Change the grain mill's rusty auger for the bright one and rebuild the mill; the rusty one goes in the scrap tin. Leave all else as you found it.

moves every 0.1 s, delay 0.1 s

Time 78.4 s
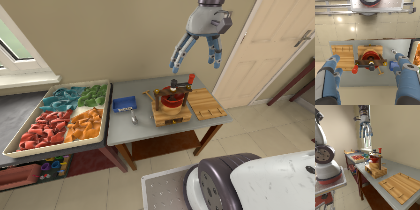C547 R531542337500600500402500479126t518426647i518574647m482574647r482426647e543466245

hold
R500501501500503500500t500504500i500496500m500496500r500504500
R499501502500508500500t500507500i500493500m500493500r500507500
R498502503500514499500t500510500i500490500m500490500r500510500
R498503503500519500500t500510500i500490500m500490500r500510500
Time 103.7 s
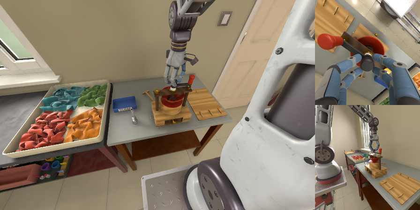C547 R520576362500600500429500429026t519479646i518521647m482521646r482479646e537469281

R500500500500558500500i500499500m500499500r500501500
R500500499500558500500m500499500
R500500499500558500500
R500500500500558500500
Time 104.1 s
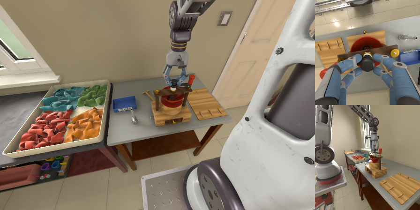C547 R520576362500600500401500515026t518479647i518521647m482521646r482479647e537469281

R500500501500558500500
R500500500500558500500
R500500500500558500500
R500500500500558500500
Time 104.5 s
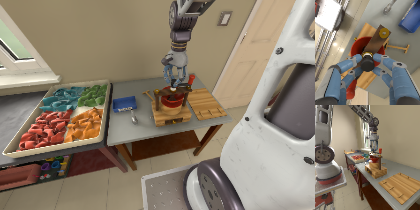C547 R520576362500600500437500577026t518479647i518521647m482521646r482479647e537469281

R500500500500558500500
R500500500500558499500
R500500500500558499500
R500500500500558500500
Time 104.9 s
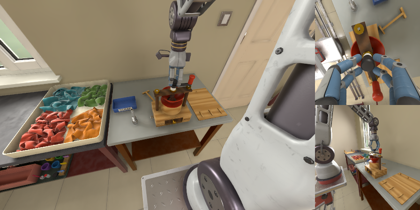C547 R520576362500600500525500597026t518479647i518521647m482521646r482479647e537469281

R500500500501558500500
R500500500501558500500
R500500500500557500500
R500500500500557500500
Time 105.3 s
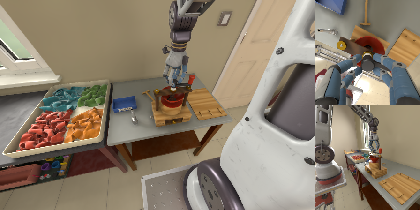C547 R520576362500600500583500555026t518479647i518521647m482521646r482479647e537469281

R500500500500558500500
R500500499500558500500
R500500500500558500500
R500500500500558499500
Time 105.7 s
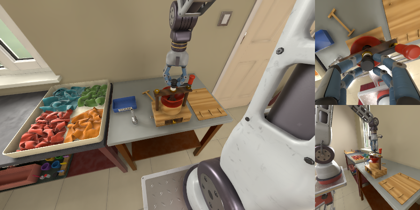C547 R520576362500600500597500476026t518479647i518521647m482521646r482479647e537469281

R500500500500557499500
R500500500500554500500
R500500500501547500500
R500500500500528500500
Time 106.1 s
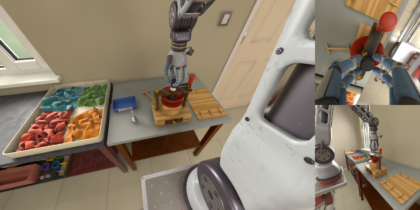C547 R520576362500600500551500414026t518479647i518521647m482521646r482479647e537469281

R500500500500510500500
R500500500500502500500
hold
hold
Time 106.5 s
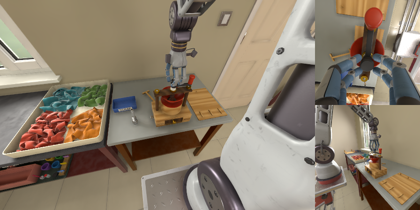C547 R520576362500600500535500406026t518479647i518521647m482521646r482479647e537469281

R500500500500498500500t500502500i500498500m500499500r500502500
R500500500500495500500t500505500i500495500m500496500r500505500
R500500500500489500500t500505500i500495500
R500500500500481500500t500505500i500495500m500495500r500505500
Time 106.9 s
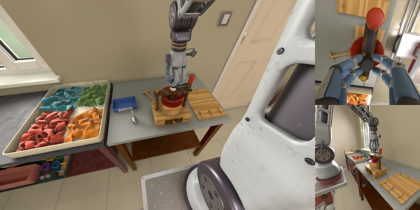C547 R520576362500600500543500410018t518483647i518517647m482518646r482483647e537469281

R500500500500466500500t500500499i500494500m500495500r500505500
R500500500500451500500t500499500i500495500m500495500r500505500
R500500500500444500500i500499500m500495500r500501500
R500500500500442500500m500495500r500499499
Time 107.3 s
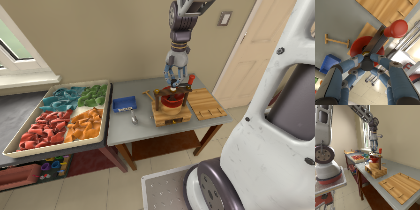C547 R520576362500600500582500443015t518483647i518514648m482513646r482486647e537469281

R500500500500442500500t500502499i500495498m500498499r500504499
R500500501500442500500t500507497i500487495m500493496r500511496
R500500501500442500500t500511496i500481492m500488494r500516494
R500499501500442500500t500512495i500480491m500486493r500516493
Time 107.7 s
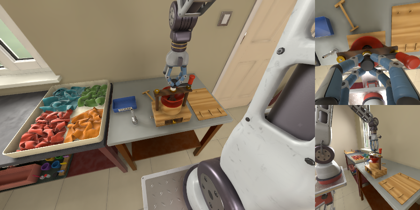C547 R520576362500600500598500522014t519484646i518514647m482510645r482489646e537469281

R499499500499442500500i500481492m500487494
R499499500499442500500t500510496r500514494
R499499500500442500500
R499499500500442501500
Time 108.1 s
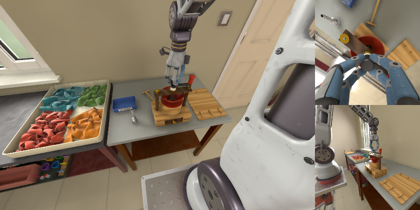C547 R520576362500600500540500592010t519487645i518513647m482509645r482490646e537469281

R499499500499442500500
R499499500499442500500
R499499499500442500500
R499499499500442500500
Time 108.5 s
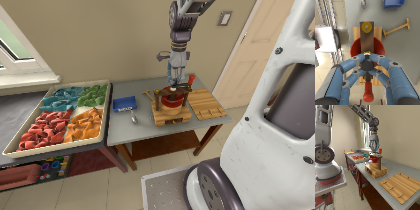C547 R520576363500600500459500591009t520488645i518513647m482509645r482490646e537469281

R499499499499442500500
R499499499499442500500
R500499498500442500500
R500499498500442500500
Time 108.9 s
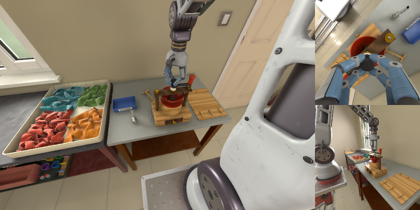C547 R520576363500600500409500541009t520487645i518512647m482509645r482490646e537469281

R500499498499442500500
R500499498499442500500
R500499498499442500500
R500499498500442500500
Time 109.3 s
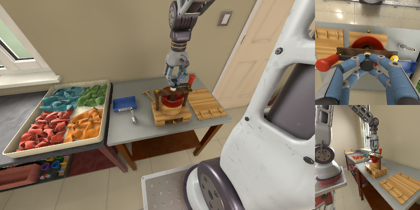C547 R520576363500600500413500450009t520487645i518512647m482509645r482490646e537469281

R501499499500442500500
R501499499500442500500
R501499499500445500500
R501499499500452500500
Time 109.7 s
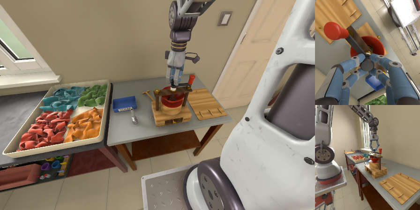C547 R520576362500600500477500403009t520487645i518512647m482509645r482490646e537469281

R501499500500470500500
R501499500500488499500
hold
hold
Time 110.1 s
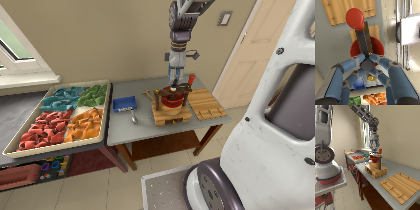C547 R520576362500600500504500400009t520487645i518512647m482509645r482490646e537469281

R501499500500502500500
R501499500500503500500t499504498i500489495m500493497r500509496
R501499500500504500500t499497500i500500498m500503500r500498499
R501499500500505500500t499493501i500507500m500510501r500491501
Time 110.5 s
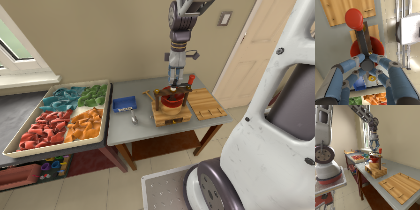C547 R520576362500600500501500400011t519486645i518513646m482510645r482489646e537469281

R501499500500511500500t499493501i500508500m500511501r500490501
R501499500500519500500t499494501i500508500m500511501r500490501
R500500500500535500500t500497501m500506501
R500500500500549500500t500499500i500501500m500501500r500499500
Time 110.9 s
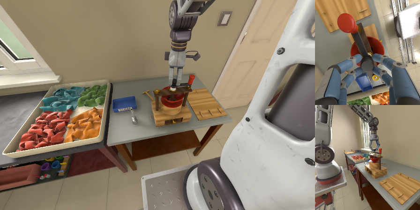C547 R520576362500600500472500404027t518479647i518521646m482522646r482478647e537469281

R500500500500556500500t500501500m500499500
R500500500500558500500
R500500500500558500500m500499500r500501500
R500500500500558500500
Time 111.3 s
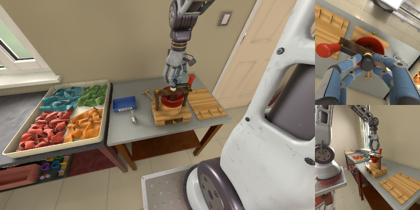C547 R520576362500600500411500455025t518480647i518521646m482521646r482479647e537469281

R500500500500558500500
R500500500500558500500
R500500500500558500500
R500500500500558500500
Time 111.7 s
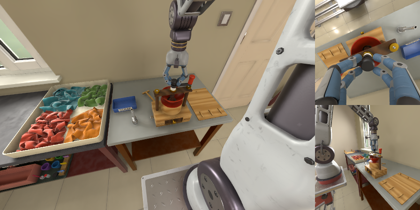C547 R520576362500600500407500536025t518480647i518521646m482521646r482479647e537469281

R500500500500558500500
R500500500500558500500
R500500500500558500500
R500500500501558500500
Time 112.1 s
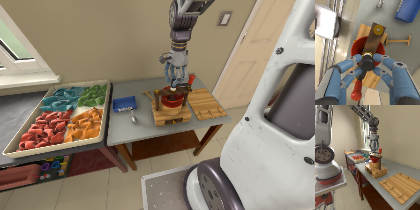C547 R520576362500600500464500593025t518480647i518521646m482521646r482479647e537469281

R500500500501558500500
R500500499500558500500
R500500500500558500500
R500500500500558500500
